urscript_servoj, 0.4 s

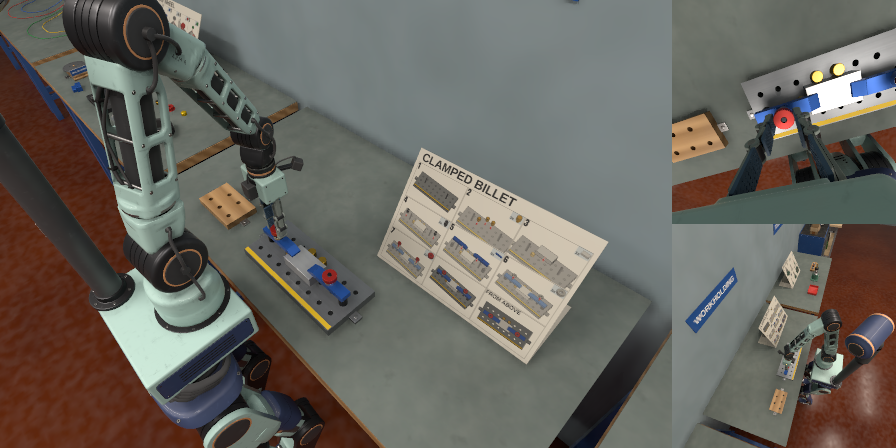R joints -5 8 16 142 -5 30 -151, 299 100 106, 0 0 -100, -6 -100 0, 32. Torso joints 407. Base. Camera -43 -572 869, 43 54 -73, 73 -68 -7
servoj([-0.0827, 0.1453, 0.2856, 2.4840, -0.0804, 0.5189, -2.6413])
rq_move(195)
set_torso([0.407])
set_base([0.000, 0.000, 0.0000])

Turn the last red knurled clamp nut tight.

servoj([-0.1214, 0.1434, 0.2449, 2.4845, -0.0679, 0.5180, -2.3618])
rq_move(255)
set_base([0.000, 0.000, 0.0001])
